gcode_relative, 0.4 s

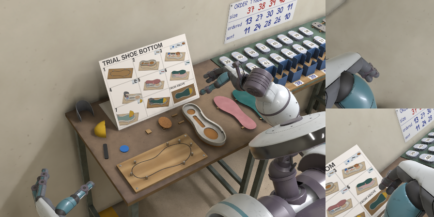R 731 -181 199, 54 61 -58, 67 -73 -13, 96, tips 22 1 154, 30 118 155, 6 117 155. L 523 506 260, 67 -74 -1, -74 -67 0, 119, tips 21 13 152, 30 -130 154, 6 -130 154. Base. Camera -260 717 1249, 61 -42 -67, -55 -84 3

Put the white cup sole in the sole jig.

T1 G91 G1 X-2.8 Y6.5 Z-20.8 A-8.7 B7.3 C-9.8 S88.2
T1 M100 (thumb) 0.0 -5.1 -0.9
T1 M100 (index) 0.0 4.1 -1.6
T1 M100 (middle) 0.0 -2.1 0.1
